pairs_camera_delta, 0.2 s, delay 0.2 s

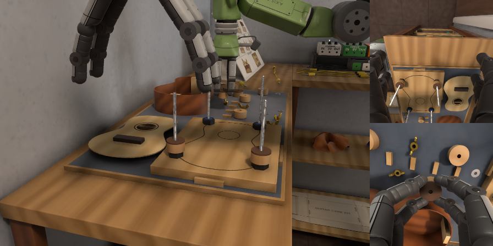R 106 -92 888, 0 94 35, -7 34 -94, 8, tips 19 -12 146, 18 12 146, -18 10 146, -18 -12 146. L -45 -57 365, 1 94 34, -96 -10 28, 126, tips 18 74 147, 18 -74 147, -18 -74 147, -18 74 147. Base. Camera 293, 0 -94 -34

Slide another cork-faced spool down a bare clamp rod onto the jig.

R: position x=-35 y=-37 z=-91 rotation rx=-0.1 ry=+0.0 rz=-0.2 grip=-8 thumb thumb_x=+0 thumb_y=+8 thumb_z=-3 index index_x=+0 index_y=-11 index_z=-4 middle middle_x=+0 middle_y=-13 middle_z=-6 ring ring_x=+0 ring_y=+12 ring_z=-4 | L: position x=+0 y=+1 z=+0 | base forward=+0 left=+0 turn_left=+0.0
